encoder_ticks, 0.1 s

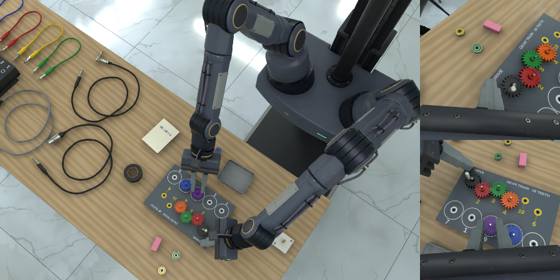R joints 0 37 -3 106 6 5 140, 570 -164 63, 52 26 -81, 45 -90 0, 19. L joints -20 71 -16 57 38 35 110, 691 -52 34, 34 -51 -79, -83 -56 0, 0. Torso joints 482. Base. Camera 876 71 1338, -33 -21 -92, -57 82 1
2044,2473,2013,3253,2120,2106,3640,19,1820,2850,1863,2698,2477,2449,3298,0,482,0,0,2048

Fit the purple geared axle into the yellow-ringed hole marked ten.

2048,2475,2015,3252,2120,2106,3638,19,1820,2854,1862,2696,2476,2450,3300,0,482,0,0,2048
